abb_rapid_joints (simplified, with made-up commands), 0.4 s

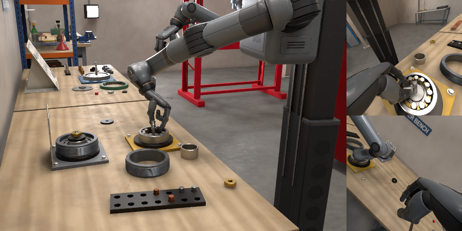R joints -35 48 45 134 79 -79 -15, 356 -467 267, 0 -1 -100, 95 33 0, 17, tips 17 30 124, 25 63 125, 6 63 125, -13 40 67. L joints 75 -10 -91 46 96 -102 -115, 446 -71 60, 21 36 -91, 96 -26 12, 0, tips 16 -37 124, 25 -62 125, 6 -44 67, -13 -41 60. Torso joints 786. Camera 574 1158 492, -15 -94 -30, -99 15 0
T_ROB_R: MoveAbsJ [-34.6,48.3,45.4,133.8,79.1,-79.3,-15.0], v10, fine, tool0;
T_ROB_R: g_MoveTo 16.6;
T_ROB_R: Set_thumb [16.8,29.9,123.6];
T_ROB_R: Set_index [25.0,63.5,124.8];
T_ROB_R: Set_middle [5.6,62.6,125.0];
T_ROB_R: Set_ring [-13.1,40.4,66.8];
T_ROB_L: MoveAbsJ [74.9,-9.7,-90.9,46.3,96.5,-102.5,-114.6], v10, fine, tool0;
T_ROB_L: g_MoveTo 0.0;
T_ROB_L: Set_thumb [16.1,-37.1,123.9];
T_ROB_L: Set_index [24.8,-62.0,125.1];
T_ROB_L: Set_middle [5.6,-44.1,67.0];
T_ROB_L: Set_ring [-13.4,-41.5,60.0];
Set_torso [786.4];

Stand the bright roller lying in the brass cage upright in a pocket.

T_ROB_R: Set_thumb [17.5,30.2,123.6];
T_ROB_R: Set_index [24.7,63.1,124.8];
T_ROB_R: Set_ring [-13.3,40.4,66.9];
T_ROB_L: MoveAbsJ [76.0,-7.9,-89.6,49.9,97.1,-103.5,-112.7], v40, fine, tool0;
T_ROB_L: Set_thumb [17.7,-42.9,122.2];
T_ROB_L: Set_index [24.8,-56.6,123.3];
T_ROB_L: Set_middle [5.6,-44.2,67.2];
T_ROB_L: Set_ring [-13.4,-41.3,60.6];
